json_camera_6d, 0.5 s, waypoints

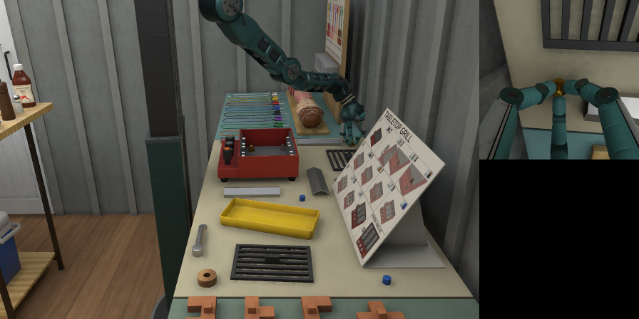R 452 -76 1690, 10 92 39, -85 -12 51, 13, tips 0 -13 153, 13 8 153, -13 7 153. Base. Camera 627, -3 -92 -39
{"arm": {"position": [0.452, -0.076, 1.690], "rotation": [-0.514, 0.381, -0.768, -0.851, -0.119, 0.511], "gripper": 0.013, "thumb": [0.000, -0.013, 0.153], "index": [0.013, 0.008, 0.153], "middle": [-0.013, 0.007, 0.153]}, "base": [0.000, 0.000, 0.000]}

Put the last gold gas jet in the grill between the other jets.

{"arm": {"position": [0.451, -0.095, 1.682], "rotation": [-0.514, 0.380, -0.768, -0.851, -0.120, 0.510], "gripper": 0.000, "thumb": [0.000, -0.005, 0.149], "index": [0.001, 0.001, 0.147], "middle": [0.000, 0.000, 0.146]}, "base": [0.000, 0.000, 0.000]}
